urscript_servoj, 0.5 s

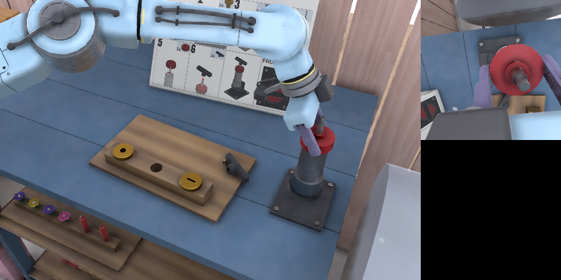R joints -3 73 -53 40 20 64 10, 817 -204 1000, 31 -38 -87, -76 -65 1, 57. Torso joints 584. Camera 385 -581 1483, 34 63 -69, 87 -48 -1
servoj([-0.0599, 1.2797, -0.9275, 0.6924, 0.3456, 1.1239, 0.1690])
rq_move(53)
set_torso([0.584])

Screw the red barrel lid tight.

servoj([-0.0635, 1.2666, -0.8968, 0.7151, 0.3490, 1.0769, 0.1217])
rq_move(6)
